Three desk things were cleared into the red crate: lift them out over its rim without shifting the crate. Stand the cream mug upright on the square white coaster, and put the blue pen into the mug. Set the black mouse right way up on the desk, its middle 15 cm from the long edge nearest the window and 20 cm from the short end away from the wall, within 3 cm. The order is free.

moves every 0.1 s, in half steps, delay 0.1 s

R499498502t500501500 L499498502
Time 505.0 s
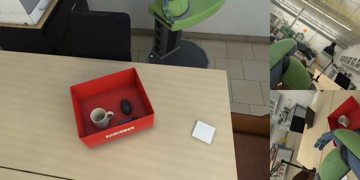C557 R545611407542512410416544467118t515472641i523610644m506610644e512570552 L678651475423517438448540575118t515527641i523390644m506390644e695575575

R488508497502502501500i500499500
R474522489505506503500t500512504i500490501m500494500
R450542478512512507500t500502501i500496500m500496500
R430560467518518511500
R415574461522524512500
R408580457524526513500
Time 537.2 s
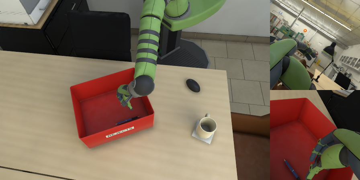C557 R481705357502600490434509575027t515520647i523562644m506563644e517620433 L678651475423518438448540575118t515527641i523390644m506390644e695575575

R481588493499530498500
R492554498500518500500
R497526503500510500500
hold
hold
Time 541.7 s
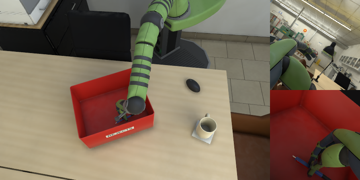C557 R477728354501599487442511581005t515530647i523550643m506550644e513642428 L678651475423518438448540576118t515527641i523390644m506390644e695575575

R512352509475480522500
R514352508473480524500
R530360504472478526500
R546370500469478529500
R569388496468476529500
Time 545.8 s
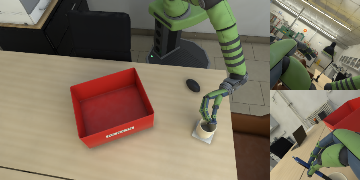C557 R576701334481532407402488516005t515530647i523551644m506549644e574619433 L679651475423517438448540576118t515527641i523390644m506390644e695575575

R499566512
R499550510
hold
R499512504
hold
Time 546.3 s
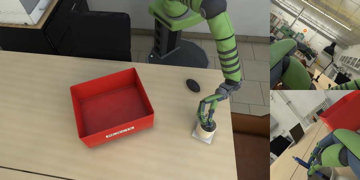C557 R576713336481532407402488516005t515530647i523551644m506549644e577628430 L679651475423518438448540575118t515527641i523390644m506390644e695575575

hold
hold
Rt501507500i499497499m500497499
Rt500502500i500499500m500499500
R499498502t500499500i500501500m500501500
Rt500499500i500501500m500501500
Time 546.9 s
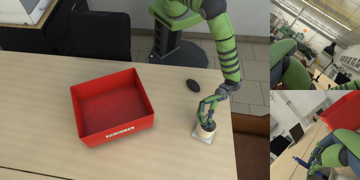C557 R576714336481532407402488516006t515529647i523551644m506550644e577628430 L679651475423517438448540575118t515527641i523390644m506390644e695575575

Rt500498500i500502499m500502499
Rt500498501i500503500m500503500
Rt500494500i500507500m500507500
Rt500493500i500508500m500509500
Rt500495499i500506500
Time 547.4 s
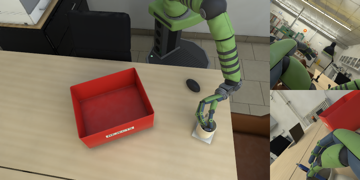C557 R576714336481532407402488516017t514524647i523557644m506556644e577628430 L679651475423517438448540575118t515527641i523390644m506390644e695575575

Rm500504500
R499496504
R502482515
R505464528
R510438548
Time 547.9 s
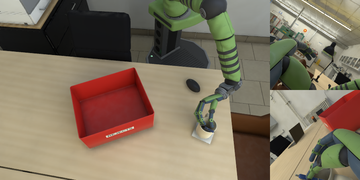C557 R576713337481532407402488516024t514521647i523561644m506561644e577628430 L679651475423517438448540576118t515527641i523390644m506390644e695575575

R512418563t500497500i500503500m500502500
R513408574t500491500i500508500m500508500
R513406574t500486499i500513500m500513500
R512420563t501483498i500516500m500517500
R510438548t501484498i500515500m500515500
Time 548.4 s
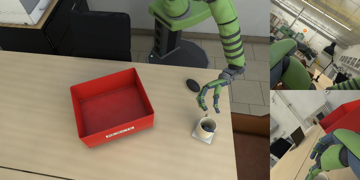C557 R579698350481532407402488516045t514511646i523571644m506571644e575612436 L679651475423517438448540576118t515527641i523390644m506390644e695575575

R504462530
Rt500494499
hold
hold
hold
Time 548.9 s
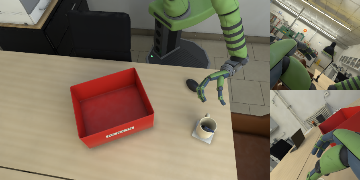C557 R580692354481532407402488516070t515498645i524583644m506584644e574605441 L679651475423517438448540576118t515527641i523390644m506390644e695575575

hold
hold
hold
hold
hold
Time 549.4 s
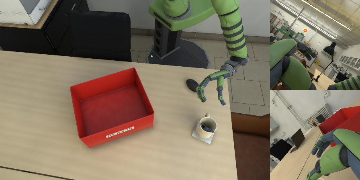C557 R580692354481532407402488516070t515498645i524583644m506584644e574605441 L679651475423517438448540575118t515527641i523390644m506390644e695575575

hold
hold
hold
hold
hold
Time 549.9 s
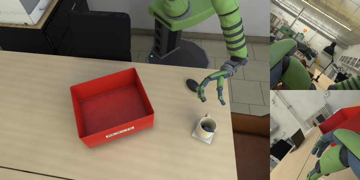C557 R580692354481532407402488516070t515498645i524583644m506584644e574605441 L679651475423517438448540575118t515527641i523390644m506390644e695575575

done
